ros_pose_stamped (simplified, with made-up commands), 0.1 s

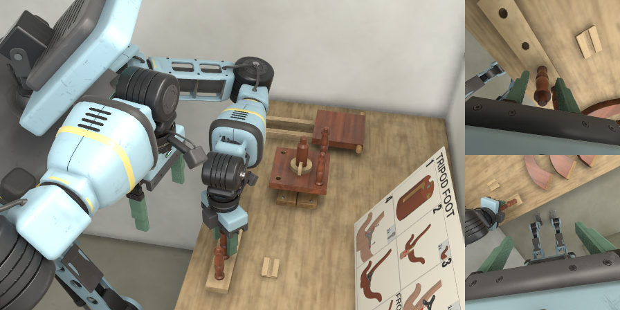R 363 -39 359, 0 0 -100, 0 -100 0, 110. L 389 150 67, 0 0 -100, 84 -54 1, 46. Base. Camera 745 -603 1018, -31 70 -64, 91 40 0
right_pose: {position: {x: 0.3632, y: -0.0387, z: 0.3593}, orientation: {x: -1.000, y: 0.000, z: -0.001, w: 0.000}}
right_gripper: {position: 0.1100}
left_pose: {position: {x: 0.3892, y: 0.1502, z: 0.0671}, orientation: {x: 0.877, y: 0.481, z: 0.001, w: 0.003}}
left_gripper: {position: 0.0463}
base: {forward: 0.0000, left: 0.0000, turn_left: 0.000}

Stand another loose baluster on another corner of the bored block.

right_pose: {position: {x: 0.3633, y: -0.0388, z: 0.3591}, orientation: {x: -1.000, y: 0.000, z: -0.001, w: 0.000}}
left_pose: {position: {x: 0.3890, y: 0.1501, z: 0.0671}, orientation: {x: 0.877, y: 0.480, z: 0.001, w: 0.003}}
left_gripper: {position: 0.0063}
